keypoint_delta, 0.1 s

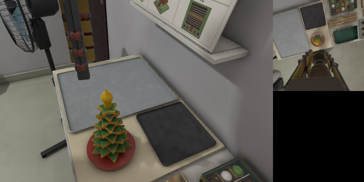R -89 172 279, 0 100 0, 23 0 -97, 46. Camera 497, 3 65 76, 100 -4 0

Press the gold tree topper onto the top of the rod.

R500500500
